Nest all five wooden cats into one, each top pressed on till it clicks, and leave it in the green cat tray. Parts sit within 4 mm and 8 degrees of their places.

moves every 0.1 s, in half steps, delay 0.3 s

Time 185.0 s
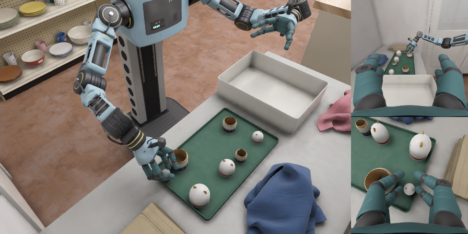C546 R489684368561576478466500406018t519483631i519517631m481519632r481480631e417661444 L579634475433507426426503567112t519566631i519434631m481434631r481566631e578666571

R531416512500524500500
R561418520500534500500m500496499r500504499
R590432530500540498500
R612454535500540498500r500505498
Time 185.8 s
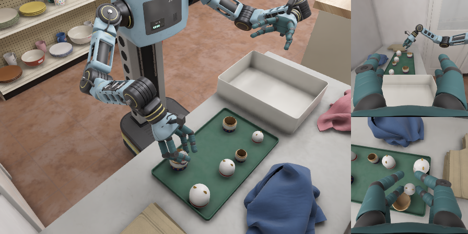C546 R507665373553576462442500419019t519482631i519517631m481520631r481481632e428657441 L579634475433507426426503567112t519566631i519434631m481434631r481566631e578666571

R628516542500534498500m500494499e605484518
R622524539498532498500r500505498
R608530537498532498500
R590532532498528500500
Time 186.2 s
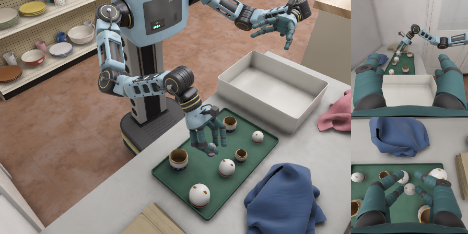C546 R529666379545576453427500431019t519482631i519517631m481519631r481481631e445655443 L579634475433507426426503567112t519566631i519434631m481434631r481566631e578666571

R569532524498526500500m500493498r500506498
R547528517500520500500
R527522512500516500500
R514514507
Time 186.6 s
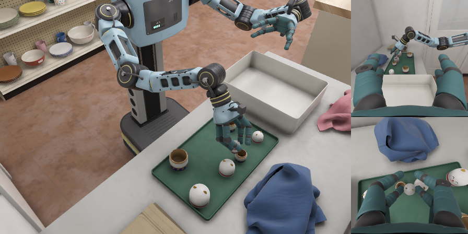C546 R545671384536575445417499445019t519482631i519517631m481519631r481481631e460652448 L579634475433507426426503567112t519566631i519434631m481434631r481566631e578666571

hold
Rr500507498
Rm500492498
hold
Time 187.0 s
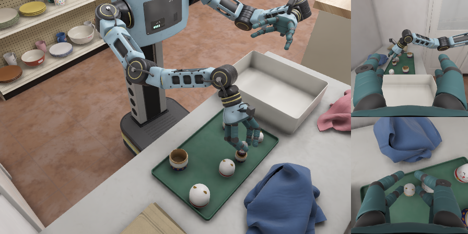C546 R549674385532575443413499451019t519482631i519517631m481519631r481481631e465651451 L579634475433507426426503567112t519566631i519434631m481434631r481566631e578666571

hold
Rm500492497
hold
R496500500r500508498
hold
Rm500492497
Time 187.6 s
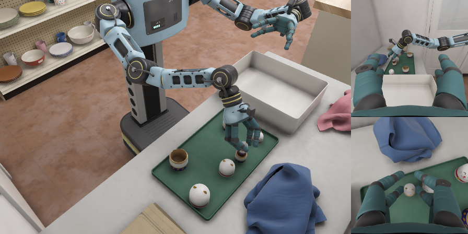C546 R549674385532575443413499451019t519482631i519517631m481518631r481481631e465651451 L579634475433507426426503567112t519566631i519434631m481434631r481566631e578666571

hold
Rr500509498
hold
Rm500492498
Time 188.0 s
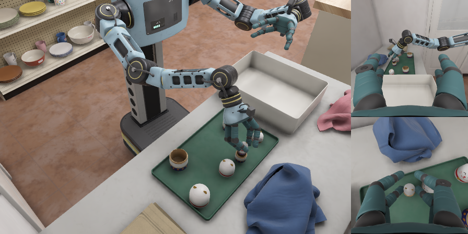C546 R549674385532575443413499451019t519482631i519517631m481518631r481481631e465651451 L579634475433507426426503567112t519566631i519434631m481434631r481566631e578666571

R496500502
R498504504r500510497
R498510504
R498520504m500491497
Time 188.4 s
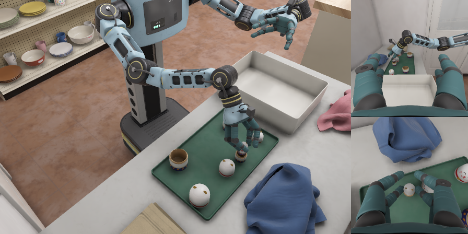C546 R549674385532575443413499451019t519482631i519517631m481518631r481481632e465651451 L579634475433507426426503567112t519566631i519434631m481434631r481566631e578666571

R498526502
R498530502m500490497
R498526502r500510496
R496524502
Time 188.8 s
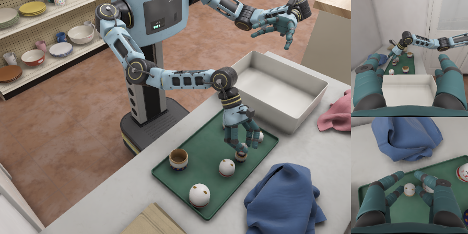C546 R549677385532576443413499451019t519482631i519517631m481519631r481482632e465653451 L579634475433507426426503567112t519566631i519434631m481434631r481566631e578666571

R496518502
R496512500
hold
Rm500489497
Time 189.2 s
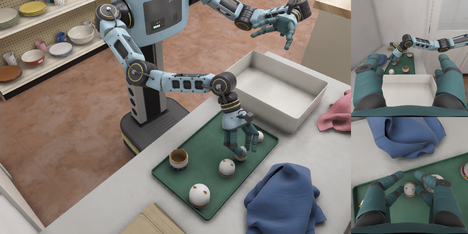C546 R549681385532576443413499451019t519482631i519517631m481519631r481482631e464655452 L579634475433507426426503567112t519566631i519434631m481434631r481566631e578666571

R498500502
hold
hold
Rt500494500i500506500m500495497r500504497
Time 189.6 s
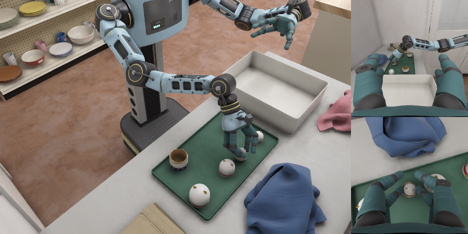C546 R549682385532575443413499451019t519482631i519517631m481519631r481482631e464655452 L579634475433507426426503567112t519566631i519434631m481434631r481566631e578666571

Rt500486500i500514500m500504498r500494498
Rm500507498r500492499
Rm500508499r500490499
Rm500509501r500491501
Rm500507501
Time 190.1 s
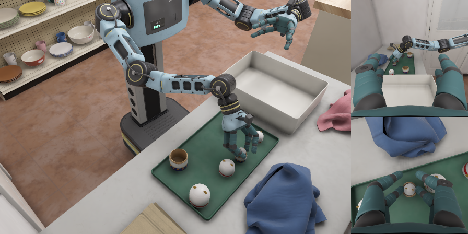C546 R549682385532576443413499451035t519474631i519525631m481520630r481479630e464655452 L579634475433507426426503567112t519566631i519434631m481434631r481566631e578666571

Rm500505501
Rr500498501
hold
hold
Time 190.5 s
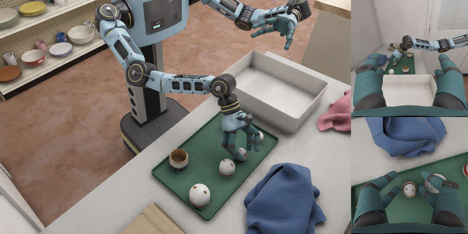C546 R549682385532575443413499451046t519468631i519531631m481529630r481471630e464655452 L579634475433507426426503567112t519566631i519434631m481434631r481566631e578666571

R498492502
R498482502500498500500
R502466506500494500500
R505452510502490500500
R520444527502482500500
R535444544504476502500
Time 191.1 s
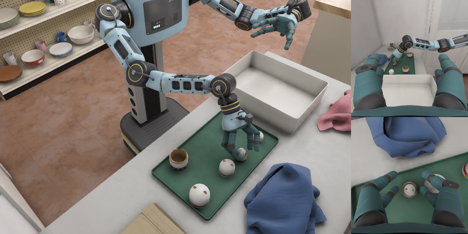C546 R549681385532576443413499450047t519468631i519531631m481531631r481469631e465654451 L579634475433507426426503567112t519566631i519434631m481434631r481566631e578666571

R552462563504472502500
R560484572504472502500e529484516
R560508572504472502500e527492518
R552520563502476502500
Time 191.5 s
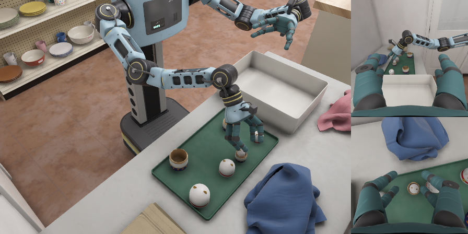C546 R552673389537576447418500443047t519468631i519531631m481531631r481469631e466652451 L579634475433507426426503567112t519566631i519434631m481434631r481566631e578666571

R541526551502478502500
R530528540502482500500
R518522527502486500500
R509514517502490500500
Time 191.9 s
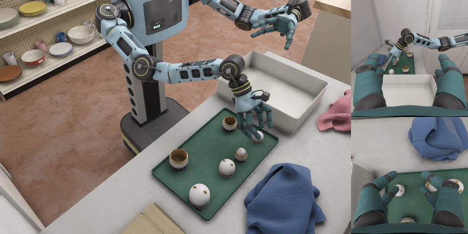C546 R563673400543578454428499431047t519468631i519531631m481531631r481469631e470650454 L580634475433507426426503567112t519566631i519434631m481434631r481566631e578666571

hold
R500502504
hold
hold
